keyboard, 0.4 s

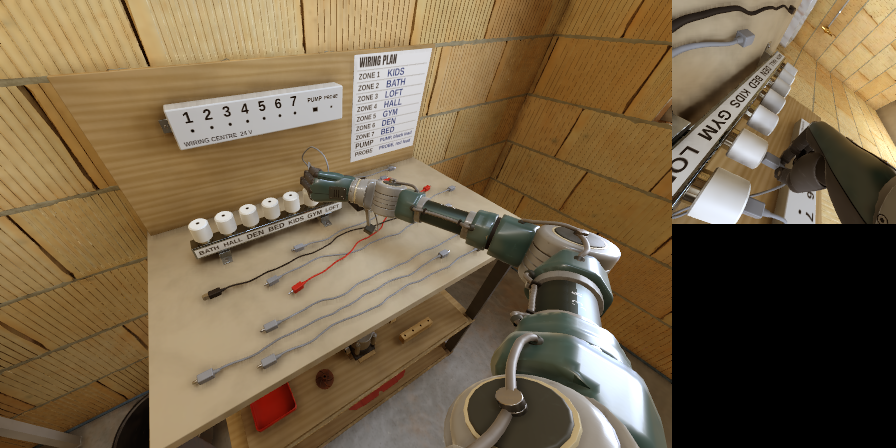R -70 350 592, -50 3 86, -86 -7 -50, 0, tips 13 40 125, 16 55 126, 6 44 73, -10 40 65, -21 39 58. Base. Head -33 41. Camera 499, 0 65 76, 100 0 0

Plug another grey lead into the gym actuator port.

> d4 f14 w2 thumb 0 5 -3 index 1 -5 -3 middle 0 0 -3 ring 0 0 -3 little 0 0 -2 B 0 0 0.1
